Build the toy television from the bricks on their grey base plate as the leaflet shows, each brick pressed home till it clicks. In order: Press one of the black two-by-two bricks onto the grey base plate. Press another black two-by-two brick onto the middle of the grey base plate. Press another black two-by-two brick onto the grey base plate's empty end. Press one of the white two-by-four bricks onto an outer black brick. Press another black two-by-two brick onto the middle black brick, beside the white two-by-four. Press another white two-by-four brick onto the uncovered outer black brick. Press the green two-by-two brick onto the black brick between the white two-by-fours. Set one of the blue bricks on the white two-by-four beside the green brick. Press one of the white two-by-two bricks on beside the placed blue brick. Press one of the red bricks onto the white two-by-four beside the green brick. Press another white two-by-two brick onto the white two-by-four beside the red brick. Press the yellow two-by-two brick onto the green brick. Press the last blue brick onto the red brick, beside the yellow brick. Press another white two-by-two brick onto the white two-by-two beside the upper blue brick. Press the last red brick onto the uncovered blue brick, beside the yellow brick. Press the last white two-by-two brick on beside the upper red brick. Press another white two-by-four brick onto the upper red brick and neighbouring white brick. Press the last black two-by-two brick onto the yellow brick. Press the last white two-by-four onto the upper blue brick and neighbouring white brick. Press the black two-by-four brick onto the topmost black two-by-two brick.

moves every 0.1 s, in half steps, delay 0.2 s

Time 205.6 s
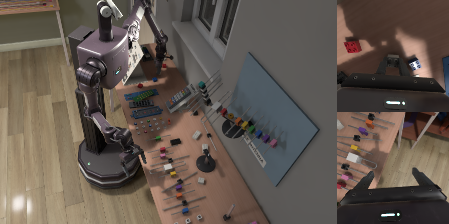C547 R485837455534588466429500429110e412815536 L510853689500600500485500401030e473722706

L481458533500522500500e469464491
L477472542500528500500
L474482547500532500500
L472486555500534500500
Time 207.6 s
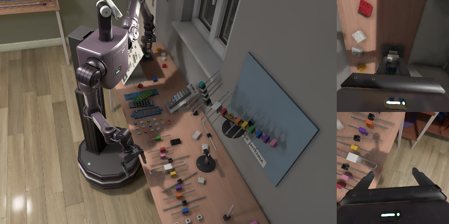C547 R485837455534588466429500429110e412815536 L486840739500600500408500461030e465705701

hold
L498500499
L497512501
L496526503
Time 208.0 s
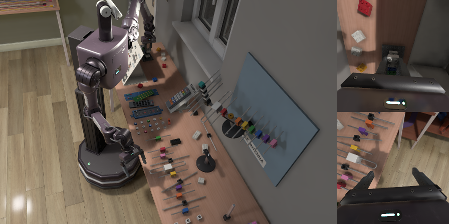C547 R485837454534588466429500429110e412815536 L486840739500600500408500461030e465705701

L496528504
L495522506
L496514503
L498508499
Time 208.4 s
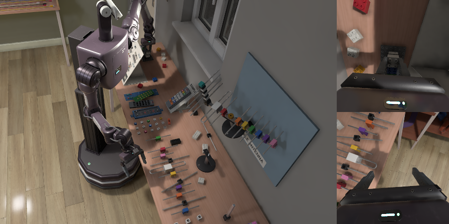C547 R485837455534588466429500429110e412815536 L485845740500600500408500461030e467709703

hold
hold
hold
hold
hold
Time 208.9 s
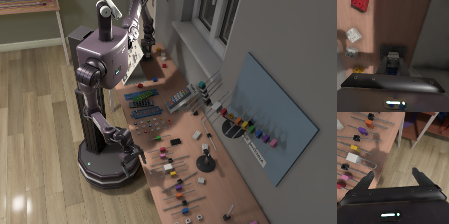C547 R485837454534588466429500429110e412815536 L485847740500600500408500461030e468711703

hold
L498498499
L498496499
L496496498
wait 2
L496500500
hold
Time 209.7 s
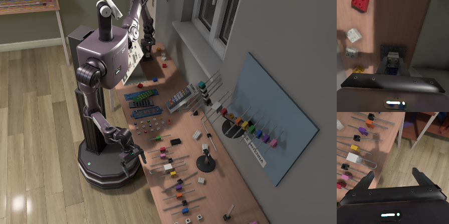C547 R485837455534588466429500429110e412815536 L485846740500600500408500461030e467711703

L498502499
L499510497
L498516499e499516506
L498520499
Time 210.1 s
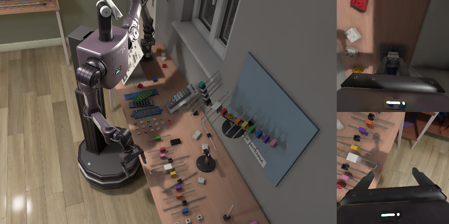C547 R485837455534588466429500429110e412815536 L485847740500600500408500461030e467711703

L498524499
hold
hold
L498514499
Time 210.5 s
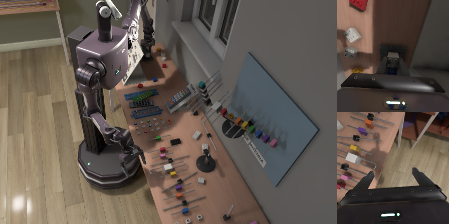C547 R484837454534588466429501429110e412815536 L485848740500600501408500461030e467713704

L498502499
L498500499
hold
hold
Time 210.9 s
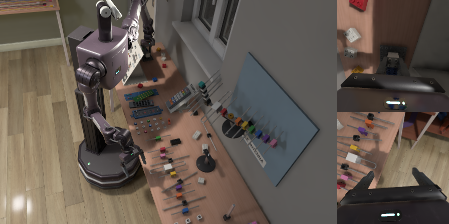C547 R485837454534588466429500429110e412815536 L485848740500600501408500461030e467712704

L497500496500500500520
hold
hold
hold
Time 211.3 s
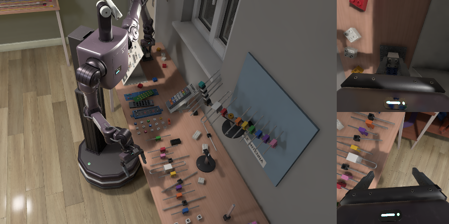C547 R485837455534588466429500429110e412815536 L485848740500600500408500461030e467712704

hold
hold
hold
hold
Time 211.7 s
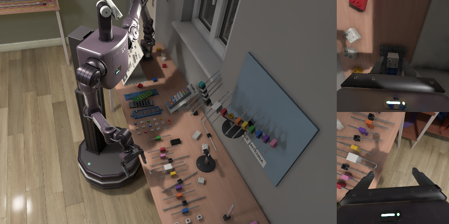C547 R485837455534588466429500429110e412815536 L485848740500600500408500461050e467712704

L498478499
L500458500
L504452496501498498500
L513456488501494498500
L521472486499482497500
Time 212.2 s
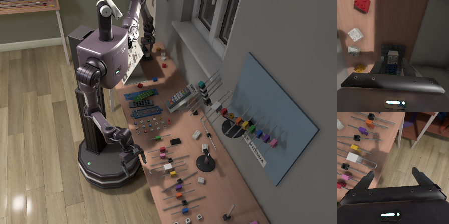C547 R485837455534588466429500429110e412815536 L485842740500600501408500461050e466709702

L527490482497470496500e486500502
L533502479497464496500e486508506
L538506474500464496500e489512508
L540508473498464495500
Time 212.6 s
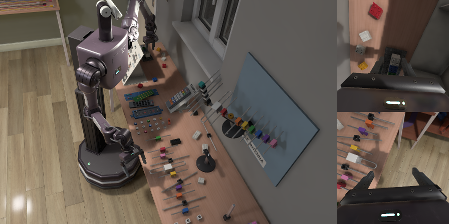C547 R485837455534588466429500429110e412815536 L491838736502600500416502446050e463704701

L539508472498464495500
L539508475498466495500
L539508475497466496500
L538508474497464496500
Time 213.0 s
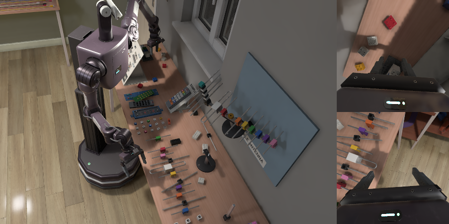C547 R485837455534588466429500429110e412814536 L500840731506600500434504425050e461707702

L540508473496464494500
L538508474496466494500
L538510474496466496500
L539510475496464496500
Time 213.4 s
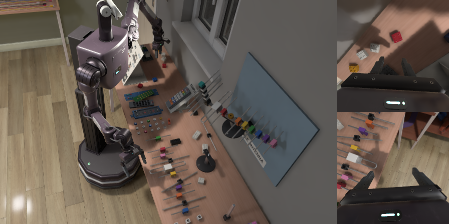C547 R485837455534588466429500429110e412814536 L509842725510600499457503410050e461711704

L537510476496466496500
L530516480497470496500e507528508
L524524483497476496500
L514528489499486497500
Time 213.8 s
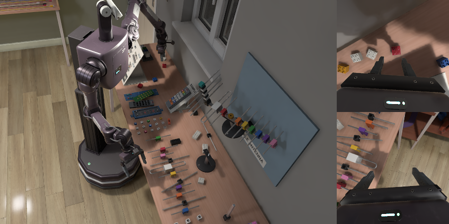C547 R485837455534588466429500429110e412814536 L518845720513599499483501402050e463716706

L505530494498496499500
L501518498
hold
L496498498
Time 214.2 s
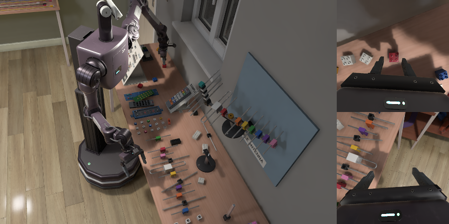C547 R485837455534588466429500429110e412815536 L521851718514599498492500400050e466722707

hold
L498500499500498500500
L502510496500488500500
L506524492500480500500
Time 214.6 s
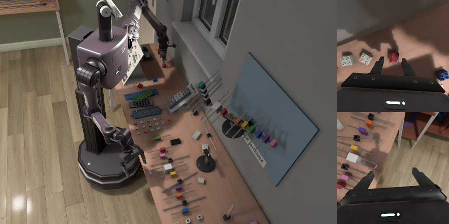C547 R485837455534588466429500429110e412815536 L521851718514599499492500400050e467722707

L503530495
L499530497500496500500
L498518499
hold
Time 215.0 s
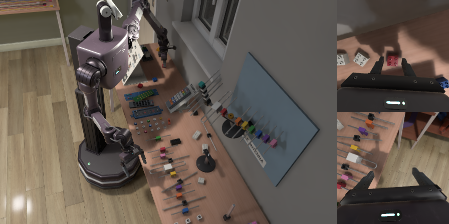C547 R485837455534588466429500429110e412815536 L522857717514599500501500400050e470725707

hold
L496498498501500498470
hold
hold
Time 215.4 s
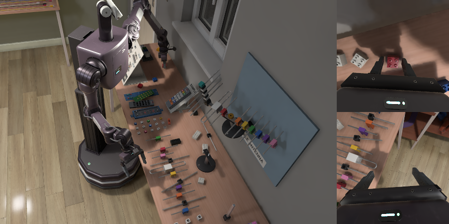C547 R485837455534588466429500429110e412815536 L522859717514599500502500400050e471727707

hold
hold
hold
hold
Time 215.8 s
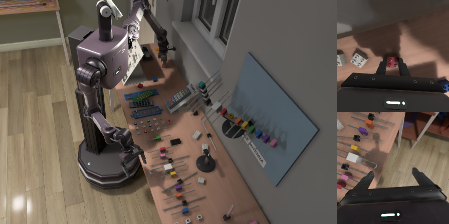C547 R485837455534588466429500429110e412815536 L522859717514599500502500400031e471727707

hold
L498476499
L497454501
L490438506e462470499
L486434511500498500500
L482448513500488500500
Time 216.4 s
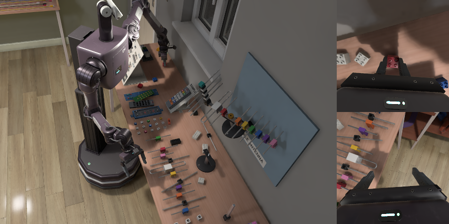C547 R485837455534588466429500429110e412815536 L522854717514599500502500400030e468724707

L480466517499478502500
L481478520500470500500
L478484522500466500500
L474486525500464500500
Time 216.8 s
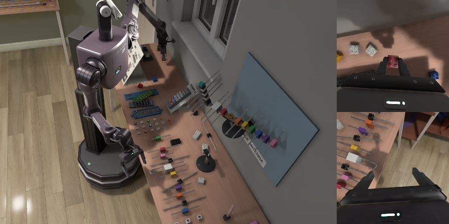C547 R484837455534588466429500429110e412814536 L519843720514599501511500401030e460717706

L470490528500462500500
L467492530500462500500e476500499
L467492530500464500500
L467494530502464501500
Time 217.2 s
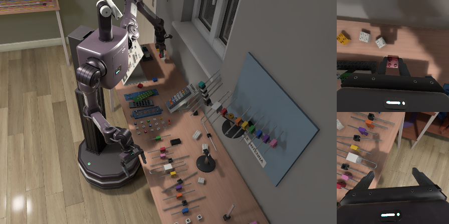C547 R485837455534588466429500429110e412814536 L514840726513599505538500407030e456715706

L470494529502464501500
L467492530500462500500
L467492530500462500500
L467492530500464500500
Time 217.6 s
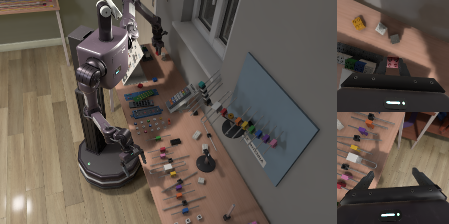C547 R485837455534588466429500429110e412815536 L507839733511599509562500422030e452715705

L467494530500464500500e482506500
L467494530500464500500e478508500
L466494528500464500500e487506500
L467492530500464500500e489502499
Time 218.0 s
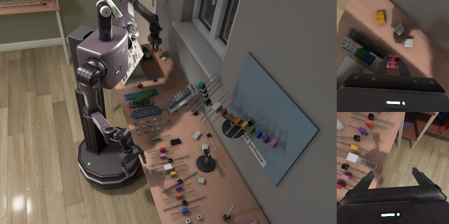C547 R485837455534588466429500429110e412815536 L500838740508599511582500443030e448716705

L467492530500464500500e487506500
L468492529500462500500
L468494529502462501500
L467494530502464501500
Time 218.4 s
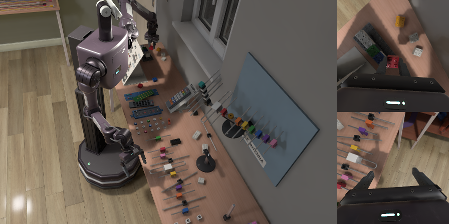C547 R485837455534588466429500429110e412814536 L493837747504599513595500469030e444717705

L465492529500464500500
L465492529500464500500
L468492529500464500500
L469494527501464498500
